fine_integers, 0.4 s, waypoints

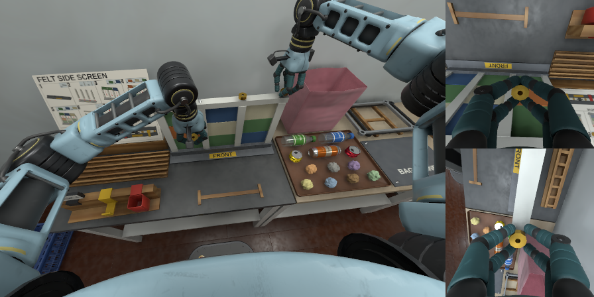R 587 -275 327, 0 0 -100, 98 19 0, 12, tips 19 -14 131, 19 14 131, -19 14 131, -19 -14 131. L 462 51 259, 20 0 -98, -4 100 -1, 0, tips 19 8 130, 19 -7 130, -19 -7 130, -19 8 130. Base. Head -6 55. Camera 127 -9 659, 57 -6 -82, -11 -99 0
58738,-27544,32663,20029,24154,10,1219,1878,-1409,13108,1857,1430,13124,-1857,1392,13128,-1857,-1423,13112,46205,5086,25866,-630,29359,-48,0,1902,808,12982,1857,-681,13012,-1857,-740,13045,-1857,830,13004,0,0,0,-1072,9537

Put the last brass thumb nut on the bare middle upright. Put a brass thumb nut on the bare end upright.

58742,-27566,32659,20031,24157,17,1237,1878,-1409,13104,1857,1375,13107,-1857,1332,13143,-1857,-1414,13105,50769,2707,34801,-979,27626,-96,0,1875,609,12905,1857,-321,12858,-1857,-387,12910,-1857,460,12821,4,0,2,-1067,9536
